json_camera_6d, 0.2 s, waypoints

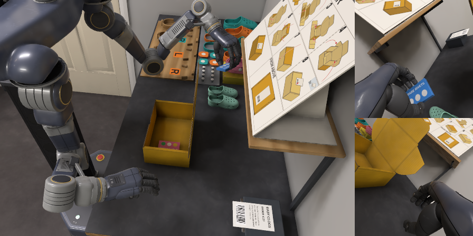R -96 204 782, 42 53 74, 81 -58 -4, 41, tips 15 19 124, 21 75 125, 4 75 126, -12 75 122, -27 77 109. L 191 -208 1061, 17 87 46, -65 -25 72, 40, tips 16 -18 124, 21 -73 125, 4 -73 125, -13 -71 121, -27 -70 109. Base. Camera 1618, 2 -68 -73
{"right": {"position": [-0.096, 0.204, 0.782], "rotation": [-0.410, -0.618, 0.671, 0.810, -0.585, -0.044], "gripper": 0.041, "thumb": [0.015, 0.019, 0.124], "index": [0.021, 0.075, 0.125], "middle": [0.004, 0.075, 0.126], "ring": [-0.012, 0.075, 0.122], "little": [-0.027, 0.077, 0.109]}, "left": {"position": [0.191, -0.208, 1.061], "rotation": [-0.742, 0.423, -0.520, -0.648, -0.255, 0.718], "gripper": 0.040, "thumb": [0.016, -0.018, 0.124], "index": [0.021, -0.073, 0.125], "middle": [0.004, -0.073, 0.125], "ring": [-0.013, -0.071, 0.121], "little": [-0.027, -0.070, 0.109]}, "base": [0.000, 0.000, 0.000]}

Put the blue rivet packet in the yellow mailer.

{"right": {"position": [-0.096, 0.204, 0.782], "rotation": [-0.410, -0.618, 0.671, 0.810, -0.585, -0.044], "gripper": 0.041, "thumb": [0.015, 0.019, 0.124], "index": [0.021, 0.075, 0.125], "middle": [0.004, 0.074, 0.126], "ring": [-0.012, 0.075, 0.122], "little": [-0.027, 0.077, 0.109]}, "left": {"position": [0.142, -0.222, 1.037], "rotation": [-0.799, 0.390, -0.458, -0.581, -0.302, 0.756], "gripper": 0.025, "thumb": [0.015, -0.030, 0.122], "index": [0.021, -0.066, 0.124], "middle": [0.004, -0.069, 0.124], "ring": [-0.013, -0.069, 0.122], "little": [-0.027, -0.069, 0.109]}, "base": [0.000, 0.000, 0.000]}
